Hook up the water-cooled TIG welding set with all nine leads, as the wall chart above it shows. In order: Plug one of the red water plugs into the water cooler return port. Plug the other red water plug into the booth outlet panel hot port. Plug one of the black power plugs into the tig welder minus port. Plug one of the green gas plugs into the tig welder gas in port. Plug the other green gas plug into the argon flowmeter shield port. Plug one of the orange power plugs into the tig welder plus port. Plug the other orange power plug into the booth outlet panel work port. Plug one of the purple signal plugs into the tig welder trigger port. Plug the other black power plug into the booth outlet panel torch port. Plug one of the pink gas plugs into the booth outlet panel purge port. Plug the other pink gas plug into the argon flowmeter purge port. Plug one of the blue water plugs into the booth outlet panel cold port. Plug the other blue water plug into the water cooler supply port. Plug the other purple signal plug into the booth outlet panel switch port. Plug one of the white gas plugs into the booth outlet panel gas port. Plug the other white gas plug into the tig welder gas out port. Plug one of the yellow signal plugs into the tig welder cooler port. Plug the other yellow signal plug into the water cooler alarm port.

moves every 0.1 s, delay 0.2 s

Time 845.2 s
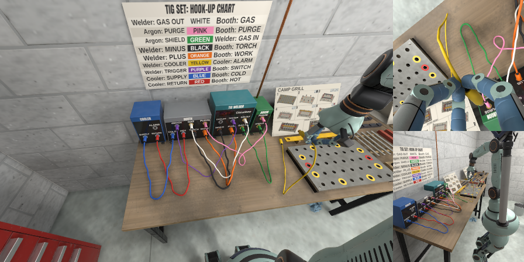C546 R600590321500599513443489581001t500495647i512507647m494503649e549509243 E492546

R456495499t500510495i489494494m514492491
R455509515t500511494i488493493m516491490
R458519527500501501500t500512494i487493493m517490489
R462523532500501501500t500512493i486492492m518490488
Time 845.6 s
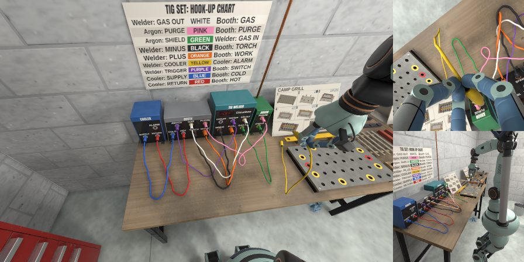C546 R583585317500599513444490582001t500495648i512507647m494503649e546509233 E492546

R465525534t500513492i485491491m519489487
R466525535t500514492i484491490m520488486
R466526535501501501500t500515492i483490490m521488486
R466527535t500515491i482490489m522487484
